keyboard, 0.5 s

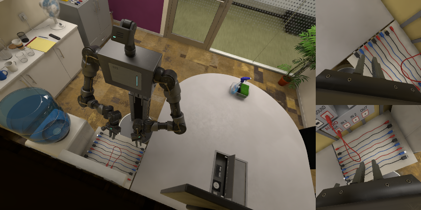R -234 1149 389, -16 89 -42, -84 10 53, 21. L -26 1228 357, 6 88 -47, -95 -10 -31, 21. Base. Camera 2128, 9 85 52, 99 -11 0

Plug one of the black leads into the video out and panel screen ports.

R> a52 f58 w47 e19 l1 L> d1 f5 q2
